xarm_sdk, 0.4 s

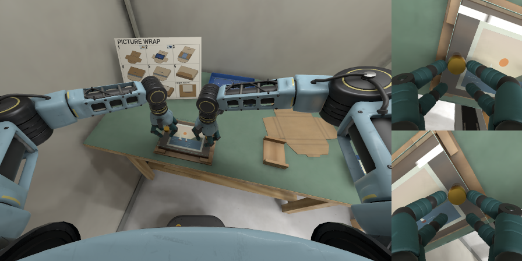R 443 -40 66, 0 0 -100, -71 -71 0, 26, tips 18 -21 131, 19 21 132, -19 21 131, -19 -21 131. L 479 129 66, 0 0 -100, 6 -100 0, 25, tips 18 20 131, 19 -21 131, -19 -21 131, -19 21 131. Base. Head 0 55. Camera 127 0 581, 57 0 -82, 0 -100 0
right.set_servo_cartesian([442.8, -39.6, 66.4, -180.0, 0.0, -44.9])
right.set_gripper_position(195)
right.move_thumb(18.3, -20.9, 130.9)
right.move_index(18.6, 20.9, 131.5)
right.move_middle(-18.6, 21.1, 131.1)
right.move_ring(-18.6, -21.2, 131.1)
left.set_servo_cartesian([479.1, 129.2, 66.4, 179.9, 0.1, 3.2])
left.set_gripper_position(190)
left.move_thumb(18.1, 20.2, 131.4)
left.move_index(18.6, -21.0, 131.1)
left.move_middle(-18.6, -20.8, 131.0)
left.move_ring(-18.6, 21.2, 131.1)
base.move(0.0, 0.0, 0.0)
head.move(0.1, 55.1)

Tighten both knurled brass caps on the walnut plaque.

right.set_servo_cartesian([453.7, -35.1, 66.2, -180.0, -0.1, -83.4])
right.set_gripper_position(16)
right.move_thumb(18.3, 6.1, 117.7)
right.move_index(18.6, -18.9, 107.0)
right.move_middle(-18.6, -17.4, 108.3)
right.move_ring(-18.6, 17.3, 108.3)
left.set_servo_cartesian([482.8, 140.8, 66.1, 179.7, 0.2, -35.2])
left.set_gripper_position(16)
left.move_thumb(18.1, -9.1, 116.1)
left.move_index(18.6, 20.4, 105.1)
left.move_middle(-18.6, 20.1, 106.2)
left.move_ring(-18.6, -19.9, 106.3)
head.move(0.1, 54.9)
